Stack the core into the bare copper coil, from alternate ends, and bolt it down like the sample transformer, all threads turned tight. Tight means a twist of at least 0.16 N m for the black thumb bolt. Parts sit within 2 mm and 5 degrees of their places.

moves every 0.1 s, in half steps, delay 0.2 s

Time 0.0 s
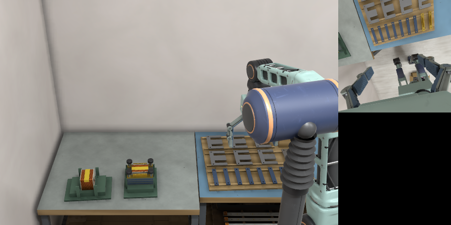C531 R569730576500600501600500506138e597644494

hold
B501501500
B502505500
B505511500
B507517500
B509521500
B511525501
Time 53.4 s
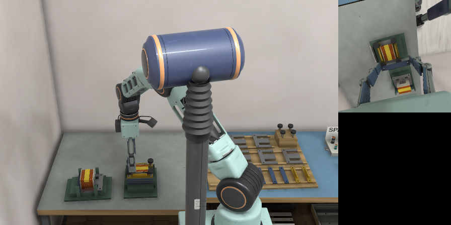C531 R458759595500600500508500400095e495645530

R417536493e454548504
R452542497e471534508
R481536499e485520507
R498520499e495508502
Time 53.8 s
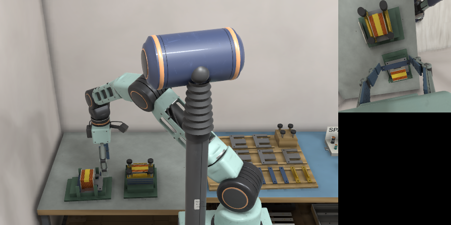C531 R437765593501600500509500400095e484656531

hold
hold
hold
R500514500
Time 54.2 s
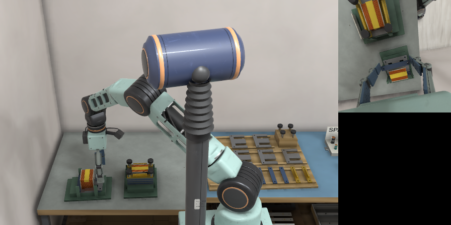C531 R436768592500600501509501400095e483657531

R500526500
R500534500
R499532502
R501530503
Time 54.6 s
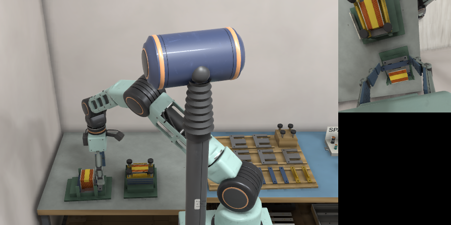C531 R436772592500600501509500400095e482659532

R502524501
R500514500
R500506500500500500510
R500502500500500500507
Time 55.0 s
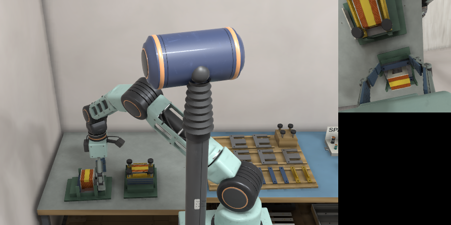C531 R436778593500600501509501400095e481661533

hold
hold
hold
hold
R508500501
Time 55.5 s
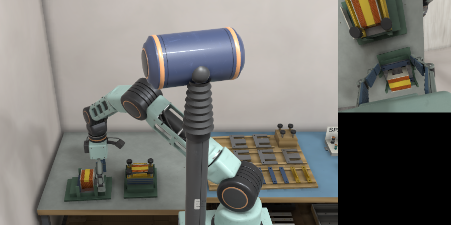C531 R436779593500600501509501400103e481662533

R517502500
R519502501
R515502501
R510502502
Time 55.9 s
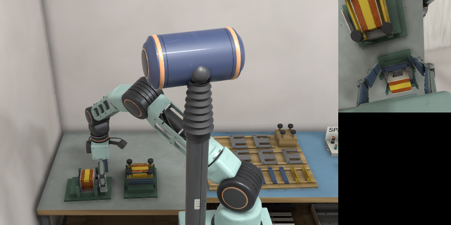C531 R439779593500600501509501400103e482660533

hold
hold
R500500500500500500460
R500500500500500500460
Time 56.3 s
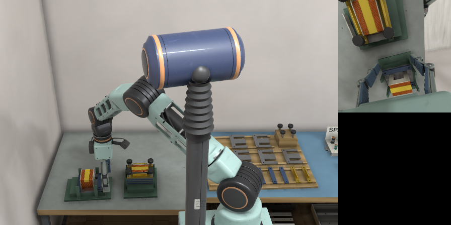C531 R440779593500600501509501400103e482660533

R500500500500500500460
R500500500500500500467
hold
hold
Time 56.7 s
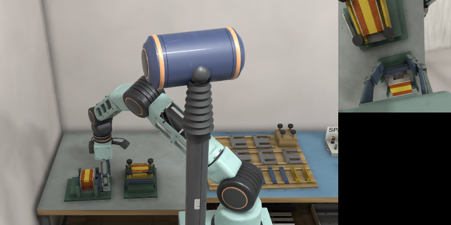C531 R440779593500600501509501400066e482660533

R498500499
R492500499
R485500499
R484500498
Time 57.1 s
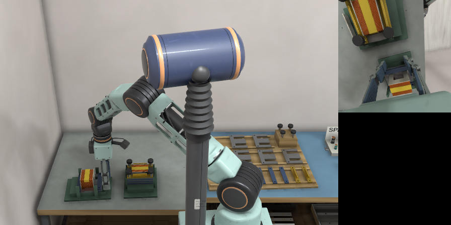C531 R439779593500600501509501400060e482660533

R484500498
R487500500
R492500499
R496502499
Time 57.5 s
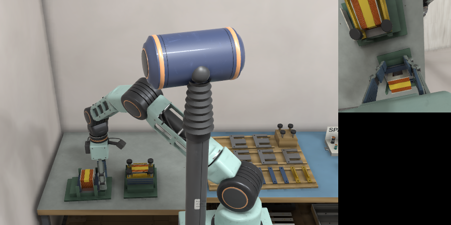C531 R436779593500600501509501400060e481662533

hold
R498500499
hold
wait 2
R502482501
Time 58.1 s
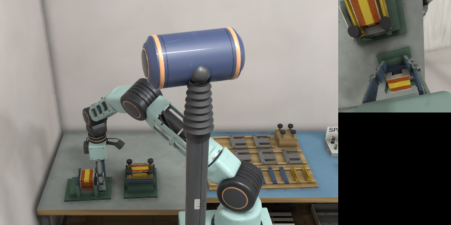C531 R436779592500600501509501400060e480662533

R506462502500498500500
R519436505500492500500
R533420510500484500504
R559426518500466500500
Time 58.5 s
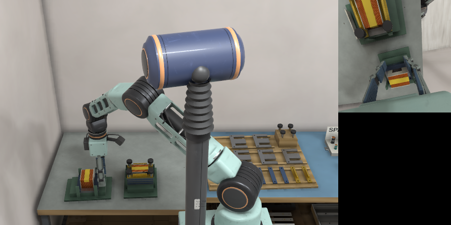C531 R437771593500600501511501401060e484657532

R580444526498448499507
R591472530498440499500
R591492532498438499504
R591500532498436499500
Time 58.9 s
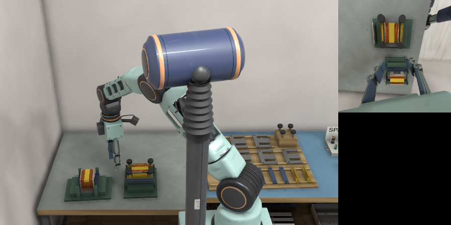C531 R454759598499600501545501411067e496646534

R591500530500434500503
R589500529500434500500
R589500529501436498503
R591500532501436498500
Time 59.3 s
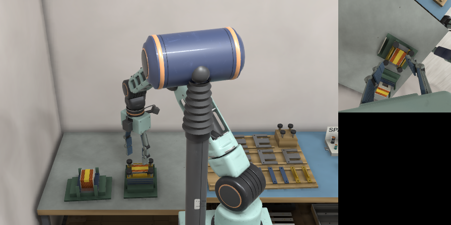C531 R474759604499600500582501443074e508641539

R591498532498434499503
R591500532498436499500
R589502531500436500504
R589500529500434500500
